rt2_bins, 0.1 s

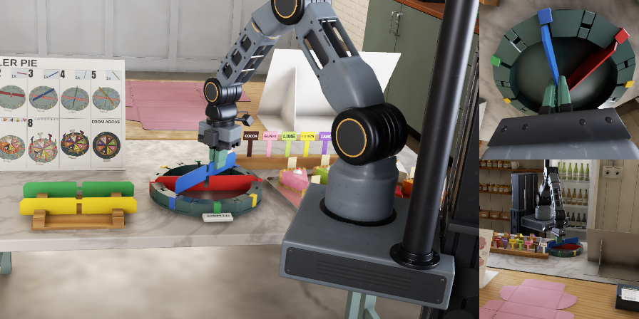R 432 -250 73, 0 0 -100, -95 30 0, 2. Base. Camera 0 1353 721, 21 -91 -36, -96 -26 8

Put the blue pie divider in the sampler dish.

0 128 128 123 128 128 128 255 128 128 128
